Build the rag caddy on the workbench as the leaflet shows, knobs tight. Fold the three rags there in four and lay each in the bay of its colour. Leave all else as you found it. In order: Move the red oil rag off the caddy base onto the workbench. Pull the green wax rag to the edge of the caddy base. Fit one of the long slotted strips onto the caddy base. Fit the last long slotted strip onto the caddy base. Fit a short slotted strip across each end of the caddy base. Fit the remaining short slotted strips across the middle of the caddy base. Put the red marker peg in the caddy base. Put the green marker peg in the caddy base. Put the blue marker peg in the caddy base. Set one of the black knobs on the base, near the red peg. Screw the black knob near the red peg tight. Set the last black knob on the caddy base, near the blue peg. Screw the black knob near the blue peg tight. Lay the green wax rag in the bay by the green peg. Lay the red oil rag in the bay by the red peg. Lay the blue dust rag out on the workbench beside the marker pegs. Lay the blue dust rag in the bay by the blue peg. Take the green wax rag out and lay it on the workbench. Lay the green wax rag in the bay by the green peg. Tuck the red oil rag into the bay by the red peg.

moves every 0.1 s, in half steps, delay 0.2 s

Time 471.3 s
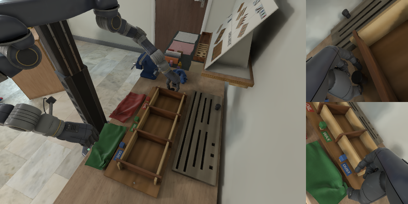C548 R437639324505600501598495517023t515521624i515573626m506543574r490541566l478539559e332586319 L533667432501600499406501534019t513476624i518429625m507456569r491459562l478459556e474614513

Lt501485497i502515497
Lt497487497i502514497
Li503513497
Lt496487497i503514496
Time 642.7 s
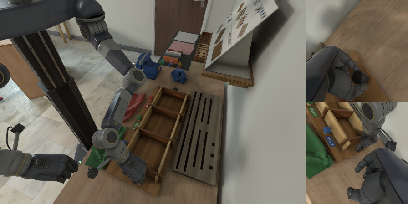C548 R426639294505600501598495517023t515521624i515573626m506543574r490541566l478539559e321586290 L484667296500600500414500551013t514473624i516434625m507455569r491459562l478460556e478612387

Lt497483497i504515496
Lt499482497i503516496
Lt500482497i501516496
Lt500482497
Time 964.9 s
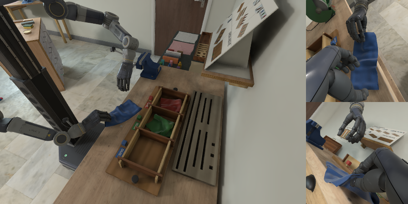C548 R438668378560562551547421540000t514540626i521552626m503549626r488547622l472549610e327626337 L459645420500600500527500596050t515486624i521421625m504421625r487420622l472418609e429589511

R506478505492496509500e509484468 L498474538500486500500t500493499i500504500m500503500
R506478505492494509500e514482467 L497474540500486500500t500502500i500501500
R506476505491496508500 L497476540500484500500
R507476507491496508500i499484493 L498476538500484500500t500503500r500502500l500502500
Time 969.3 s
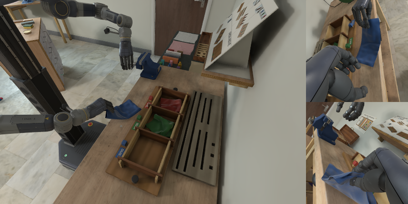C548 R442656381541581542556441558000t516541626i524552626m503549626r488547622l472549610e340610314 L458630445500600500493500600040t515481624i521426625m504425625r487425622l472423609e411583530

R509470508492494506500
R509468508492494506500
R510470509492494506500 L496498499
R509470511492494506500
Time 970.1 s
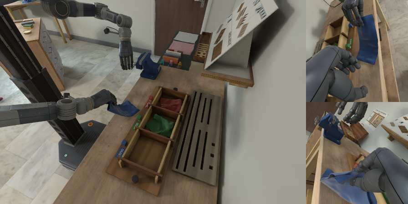C548 R446644384529590534556456570000t516541626i524552626m503549626r488547622l472549610e363582303 L458630444500600500493500600040t515481624i521426625m504425625r487425622l472423609e411582530

R509470508491494508500
R508470509491494508500
R509470508492494506500
R509470508493494505500
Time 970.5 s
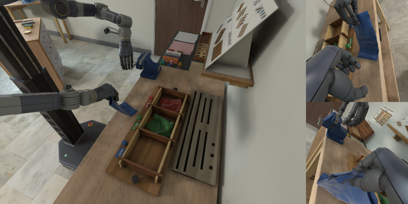C548 R449638386522593529555464575000t516541626i524552626m503549626r488547622l472549610e372568304 L458630444500600500493500600040t515481624i521426625m504425625r487425622l472423609e411582530

R507470507493494505500e526460513
R506470505492494506500e525464514
R507468507493492505500e522462514 Le504498498
R507468507492492503500e521466516
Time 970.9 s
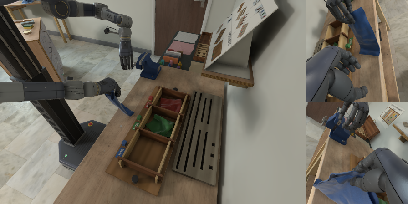C548 R450633387517595525554470579000t516541626i524552626m503549626r488547622l472549610e377560306 L458630444500600500493500600040t515481624i521426625m504425625r487425622l472423609e411583530

R506470505493494505500e516470515 L497500500
R507466504495494503500
R506470502495492503500
R504470504495492503500
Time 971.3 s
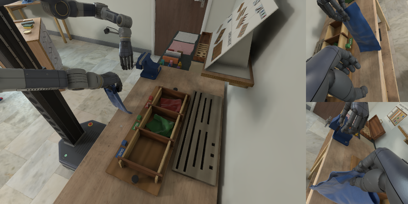C548 R453625389512597520550477583000t516541626i524552626m503549626r488547622l472549610e382550310 L458630444500600500493500600040t515481624i521426625m504425625r487425622l472423609e411582530

R506468502496492502500
R504468501496492502500
R504468498495492503500
R504468496495492503500
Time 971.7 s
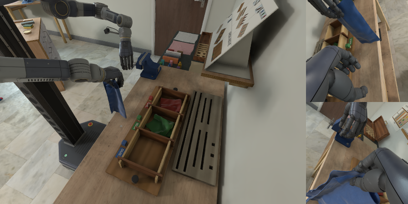C548 R454620389509598517546481587000t515541626i524552626m503549626r488547622l472549610e383546312 L458630444500600500493500600040t515481624i521426625m504425625r487425622l472423609e411582530

R502470494496492502500
R502470491496492502500
R501470487496492502500
R501472484499490501500
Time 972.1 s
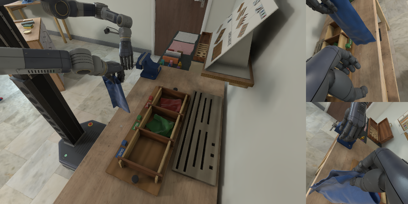C548 R455612388506599513540485591000t515541626i524552626m503549626r488547622l472549610e385541314 L458630445500600500493500600040t515481624i521426625m504425625r487425622l472423609e411582530

R500474482499492501500
R499476480497492500500
R497476479497492500500
R497476479499492501500
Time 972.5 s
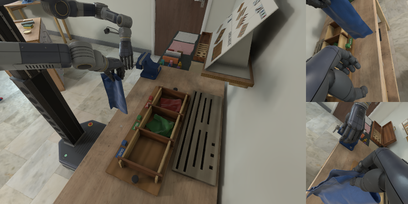C548 R456607385504599512535487593000t515541626i524552626m503549626r488547622l472549610e384540314 L458630445500600500493500600040t515481624i521426625m504425625r487425622l472423609e411582530

R499476477500492500500
R499478477499492499500
R497478479497492500500
R496482483499494501500
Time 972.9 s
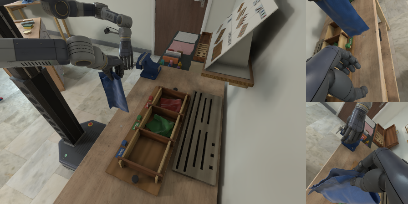C548 R456601380503599511528488595000t515541626i524552626m503549626r488547622l472549610e383539313 L458630445500600500493500600040t515481624i521426625m504425625r487425622l472423609e411582530

R498488487499496501500
R498494493
hold
R497498500
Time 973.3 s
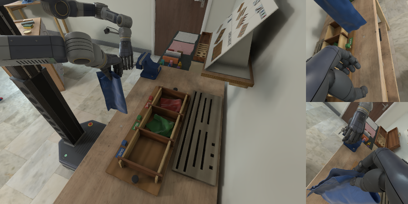C548 R456598377502599510524490597000t515541626i524552626m503549626r488547622l472549610e383538314 L458630444500600500493500600040t515481624i521426625m504425625r487425622l472423609e411582530

hold
hold
hold
hold
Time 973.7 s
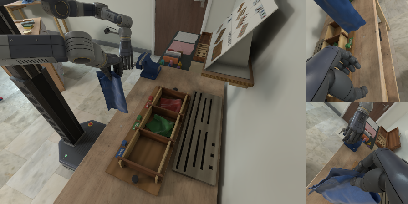C548 R456598377502599510524490597000t515541626i524552626m503549626r488547622l472549610e383538314 L458630444500600500493500600040t515481624i521426625m504425625r487425622l472423609e411582530

hold
hold
hold
hold
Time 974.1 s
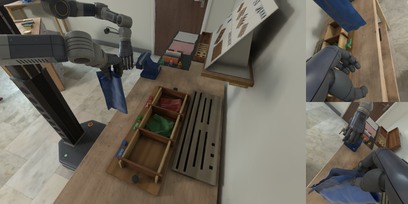C548 R456598377502599510524490597000t515541626i524552626m503549626r488547622l472549610e383538314 L458630444500600500493500600040t515481624i521426625m504425625r487425622l472423609e411582530

hold
hold
hold
hold
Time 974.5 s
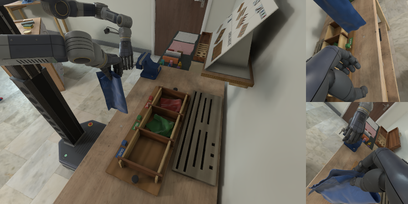C548 R456598377502599510524490596000t515541626i524552626m503549626r488547622l472549610e383538314 L458630444500600500493500600040t515481624i521426625m504425625r487425622l472423609e411582530

hold
hold
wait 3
B503500500
B510500500
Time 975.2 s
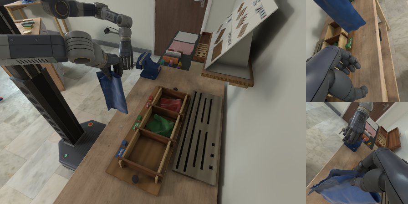C548 R456598377502599510524490596000t515541626i524552626m503549626r488547622l472549610e383538314 L458630444500600500493500600040t515481624i521426625m504425625r487425622l472423609e411582530

B520500500
B530500500
B538499500
B544499500
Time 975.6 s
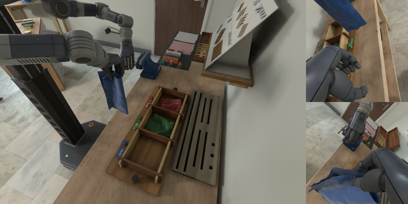C548 R461598375503599510524490596000t515541626i524552626m503549626r488547622l472549610e391538311 L463629443500600500493500600040t515481624i521426625m504425625r487425622l472423609e419582527

B548500500
B549500500
B548499500
B545499500
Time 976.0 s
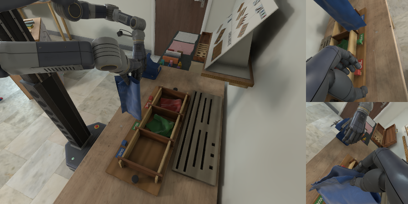C548 R481598367502599510524490596000t515541626i524552626m503549626r488547622l472549610e410538304 L483630435500600500493500600040t515481624i521426625m504425625r487425622l472423609e438582520

B540500500
R494498500501500499500 B533500499
B525499499
B516499500
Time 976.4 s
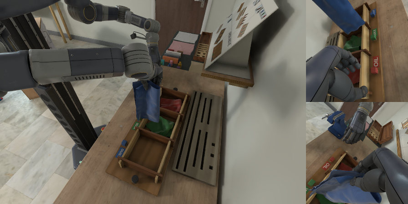C548 R499598361502599510524490596000t515541626i524552626m503549626r488547622l472549610e426538297 L500630428500600500493500600040t515481624i521426625m504425625r487425622l472423609e454582514

hold
hold
R492496500
hold
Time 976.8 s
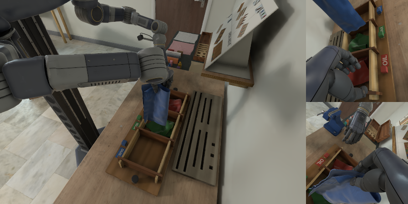C548 R504598359502599510524489596000t515541626i524552626m503549626r488547622l472549610e429538295 L506630426500600500494500600040t515481624i521426625m504425625r487425622l472423609e458582513

hold
hold
hold
hold
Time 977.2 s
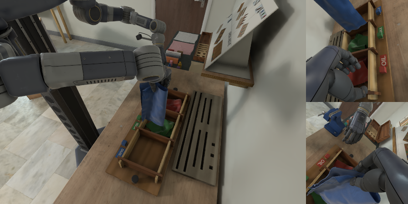C548 R503598359503599510524489596000t515541626i524552626m503549626r488547622l472549610e430538295 L505630427500600500494500600040t515481624i521426625m504425625r487425622l472423609e458582512

hold
R494498500
hold
R504502493
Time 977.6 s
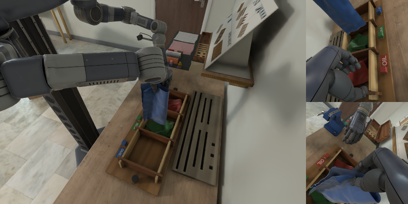C548 R503598359503599510524489596000t515541626i524552626m503549626r488547622l472549610e430538295 L505630426500600500494500600040t515481624i521426625m504425625r487425622l472423609e458582513

R509502487499502501500
R509500487497504500500
R508500485
R508500485499502499500
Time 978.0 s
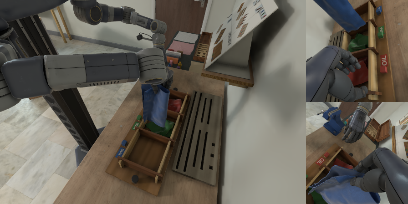C548 R505599357502600510525490596000t515541626i524552626m503549626r488547622l472549610e430539296 L505630426500600500494500600040t515481624i521426625m504425625r487425622l472423609e458582512

R506500487
R505500491500502500500
hold
hold
